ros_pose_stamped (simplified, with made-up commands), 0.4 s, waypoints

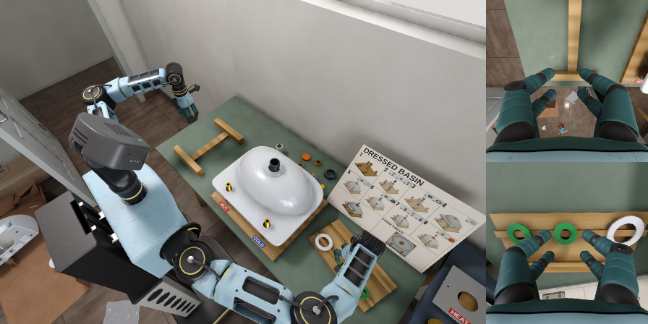R 461 -494 63, 0 0 -100, 22 98 0, 43, tips 19 -30 132, 19 29 131, -19 29 132, -19 -29 132. L 414 370 250, 0 0 -100, 2 -100 0, 35, tips 19 25 131, 19 -25 131, -19 -25 131, -19 25 131. Base. Camera 91 -445 1013, 35 47 -81, 74 -67 -7
right_pose: {position: {x: 0.4615, y: -0.4938, z: 0.0628}, orientation: {x: -0.111, y: -0.994, z: 0.001, w: 0.001}}
right_gripper: {position: 0.0429}
right_thumb: {thumb_x: 0.0190, thumb_y: -0.0298, thumb_z: 0.1315}
right_index: {index_x: 0.0186, index_y: 0.0292, index_z: 0.1314}
right_middle: {middle_x: -0.0186, middle_y: 0.0293, middle_z: 0.1315}
right_ring: {ring_x: -0.0186, ring_y: -0.0290, ring_z: 0.1315}
left_pose: {position: {x: 0.4142, y: 0.3700, z: 0.2495}, orientation: {x: 1.000, y: 0.008, z: 0.000, w: 0.001}}
left_gripper: {position: 0.0345}
left_thumb: {thumb_x: 0.0186, thumb_y: 0.0254, thumb_z: 0.1312}
left_index: {index_x: 0.0186, index_y: -0.0253, index_z: 0.1314}
left_middle: {middle_x: -0.0186, middle_y: -0.0250, middle_z: 0.1307}
left_ring: {ring_x: -0.0186, ring_y: 0.0246, ring_z: 0.1311}
base: {forward: 0.0000, left: 0.0000, turn_left: 0.000}

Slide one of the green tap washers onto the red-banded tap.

right_pose: {position: {x: 0.4588, y: -0.4947, z: 0.0274}, orientation: {x: -0.111, y: -0.994, z: 0.001, w: 0.001}}
right_gripper: {position: 0.0432}
right_thumb: {thumb_x: 0.0190, thumb_y: -0.0300, thumb_z: 0.1316}
right_index: {index_x: 0.0186, index_y: 0.0295, index_z: 0.1314}
right_middle: {middle_x: -0.0186, middle_y: 0.0295, middle_z: 0.1315}
right_ring: {ring_x: -0.0186, ring_y: -0.0292, ring_z: 0.1315}
left_pose: {position: {x: 0.4140, y: 0.3700, z: 0.2496}, orientation: {x: 1.000, y: 0.008, z: 0.001, w: 0.000}}
left_ring: {ring_x: -0.0186, ring_y: 0.0250, ring_z: 0.1314}
